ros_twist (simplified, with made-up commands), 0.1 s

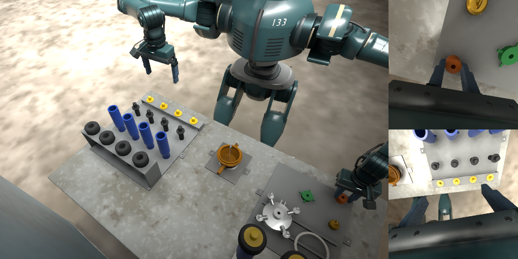R 337 -272 1027, -1 -1 -100, 0 -100 1, 110. L 356 452 755, 1 0 -100, 1 -100 0, 31. Base. Camera 868 186 1537, -54 -34 -77, -48 88 -5

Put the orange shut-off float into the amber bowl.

right_twist: {linear: {x: 0.000, y: 0.000, z: 0.000}, angular: {x: 0.00, y: 0.00, z: 0.00}}
right_gripper: {position: 0.110}
left_twist: {linear: {x: 0.000, y: -0.029, z: 0.107}, angular: {x: 0.00, y: 0.00, z: 0.00}}
left_gripper: {position: 0.027}
cmd_vel: {linear: {x: 0.000, y: 0.000}, angular: {z: 0.00}}
